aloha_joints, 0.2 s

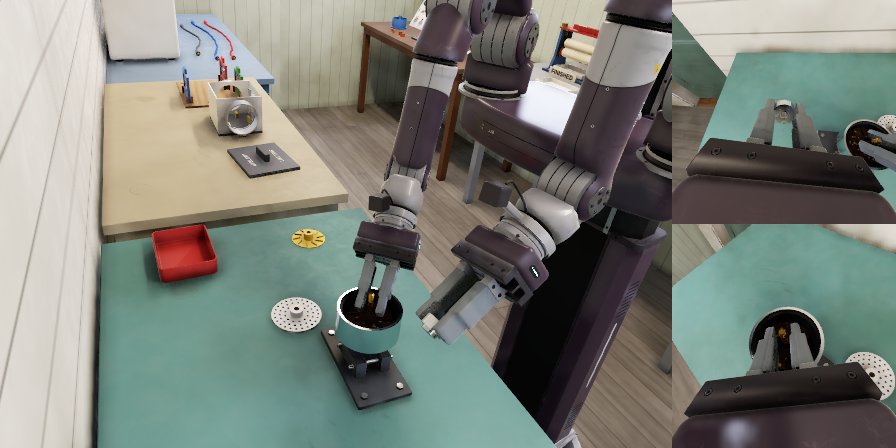R joints -21 26 76 65 157 39 6, 487 30 123, 60 49 -63, 63 -77 0, 21. L joints 0 18 48 107 0 -48 162, 520 191 235, 82 0 -58, -17 -95 -25, 27. Torso joints 823. Base. Camera 863 479 620, -48 -71 -52, -85 53 6
[0.005, 0.322, 0.831, 1.870, -0.003, -0.837, 2.835, 0.29, -0.358, 0.453, 1.335, 1.133, 2.742, 0.685, 0.102, 0.22, 0.823, 0.000, 0.000, 0.000]

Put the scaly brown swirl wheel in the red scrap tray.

[0.005, 0.321, 0.831, 1.871, -0.003, -0.838, 2.835, 0.01, -0.359, 0.341, 1.328, 1.216, 2.725, 0.653, 0.125, 0.00, 0.823, 0.000, 0.000, 0.000]
